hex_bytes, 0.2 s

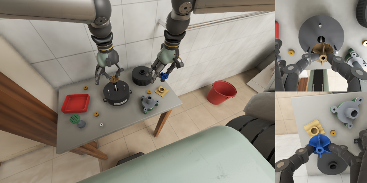R 133 376 401, 0 100 0, -92 0 -39, 28, tips 0 -24 145, 23 78 145, 0 22 147, -23 84 143. L -125 381 387, 0 100 -1, 97 0 25, 11, tips 0 19 144, 23 -79 144, 0 -9 147, -23 -79 145. Base. Camera 557, 0 79 61, 100 0 0

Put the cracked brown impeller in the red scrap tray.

800800800800800800E4E8008008008008008008008008008008008008067D67F37FD818855FFF800800800800813808800800800800800800800800800
